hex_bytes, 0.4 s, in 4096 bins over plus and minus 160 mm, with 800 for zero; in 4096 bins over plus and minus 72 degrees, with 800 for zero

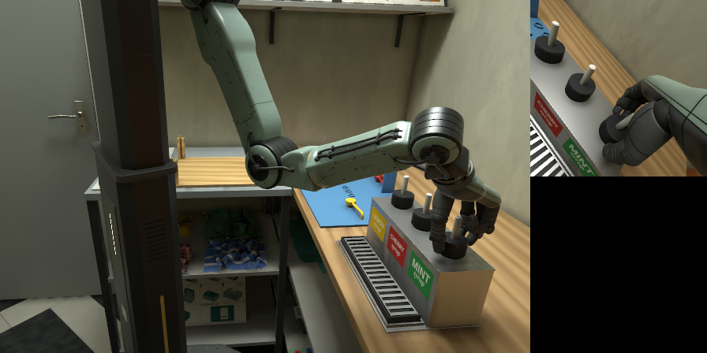R 375 365 616, 4 100 2, 89 -5 45, 56, tips 19 19 149, 31 93 150, 8 93 150, -13 49 79. Base. Camera 533, 1 37 93, 100 -3 0

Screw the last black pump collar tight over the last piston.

7FB8008027FF7FE81B9DC7FD83F80080A7AA8008007A4800800800800800800800
